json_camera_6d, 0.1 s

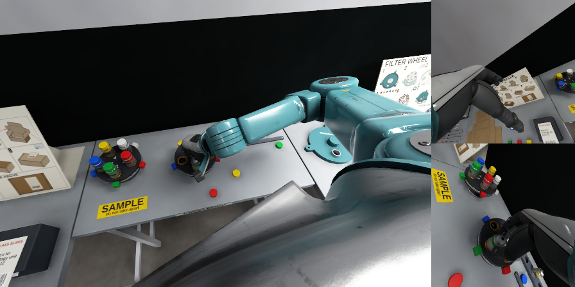R -62 54 541, 1 59 81, -71 -56 42, 31, tips 14 24 124, 23 69 125, 6 69 125. L -510 -36 102, 0 59 81, 52 69 -51, 96, tips 15 12 123, 21 -106 124, 4 -106 125. Base. Head -31 54. Camera 590, 0 -59 -81
{"right": {"position": [-0.062, 0.054, 0.541], "rotation": [-0.701, 0.581, -0.415, -0.714, -0.563, 0.417], "gripper": 0.031, "thumb": [0.014, 0.024, 0.124], "index": [0.023, 0.069, 0.125], "middle": [0.006, 0.069, 0.125]}, "left": {"position": [-0.510, -0.036, 0.102], "rotation": [0.855, -0.419, 0.305, 0.518, 0.689, -0.507], "gripper": 0.096, "thumb": [0.015, 0.012, 0.123], "index": [0.021, -0.106, 0.124], "middle": [0.004, -0.106, 0.125]}, "base": [0.000, 0.000, 0.000], "head": [-0.546, 0.939]}

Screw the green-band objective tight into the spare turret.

{"right": {"position": [-0.062, 0.054, 0.540], "rotation": [-0.300, 0.775, -0.557, -0.954, -0.240, 0.180], "gripper": 0.039, "thumb": [0.015, 0.021, 0.125], "index": [0.023, 0.075, 0.125], "middle": [0.006, 0.074, 0.125]}, "left": {"position": [-0.510, -0.036, 0.102], "rotation": [0.855, -0.420, 0.305, 0.519, 0.689, -0.507], "gripper": 0.096, "thumb": [0.015, 0.012, 0.123], "index": [0.021, -0.106, 0.124], "middle": [0.004, -0.106, 0.125]}, "base": [0.000, 0.000, 0.000], "head": [-0.543, 0.938]}
